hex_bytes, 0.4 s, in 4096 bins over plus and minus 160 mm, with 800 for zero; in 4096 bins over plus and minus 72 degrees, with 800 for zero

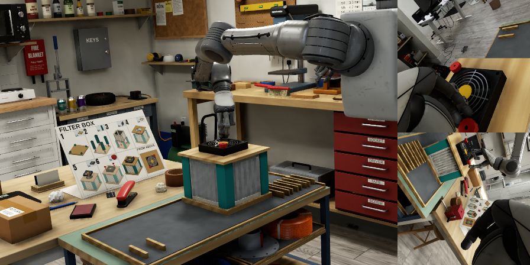R 504 275 2175, -39 82 41, -77 -5 -64, 25, tips 14 22 134, 16 80 135, 7 47 80, -11 43 71. L 58 384 1780, 0 100 0, -9 0 100, 32, tips 15 -27 134, 26 -75 135, 6 -75 135, -11 -44 71. Base. Camera 617, -1 21 98, 100 7 0

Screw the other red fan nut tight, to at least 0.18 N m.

800800800800800800C1E80080080080080080080080080080080080080F7F97FF7FB8052F4B0D800800800800800800800800800800800800800800800
